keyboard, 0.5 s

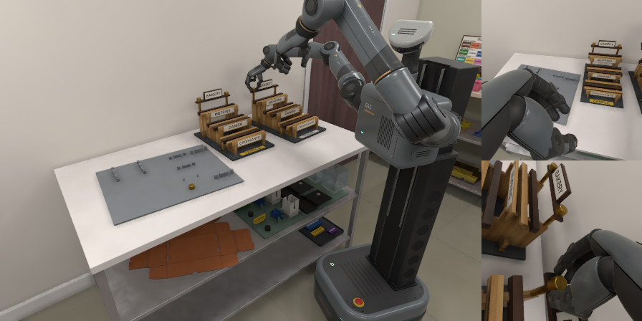R 64 512 1810, -5 99 15, -100 -4 -5, 21, tips 17 30 123, 25 69 124, 6 66 125, -13 41 66. L 162 206 982, 30 85 44, 90 -10 -41, 29, tips 17 -24 123, 26 -70 125, 6 -70 124, -15 -70 121. Base. Camera 728, -1 48 88, 100 3 0

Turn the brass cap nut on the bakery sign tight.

R> a2 s1 e37 x20 thumb 2 18 -7 index -1 -10 -3 middle 0 -9 -4 ring 0 0 -5 L> x1
